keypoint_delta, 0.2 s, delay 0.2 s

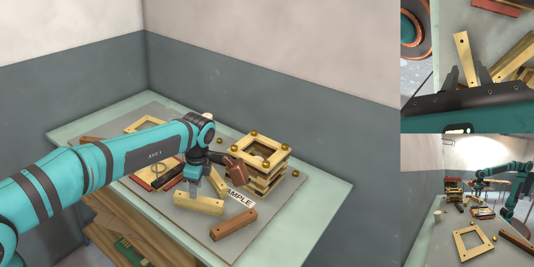R 2 694 700, 0 100 0, 28 0 96, 41. Base. Camera 789, 1 57 82, 100 -2 0

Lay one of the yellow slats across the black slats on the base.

R500534499
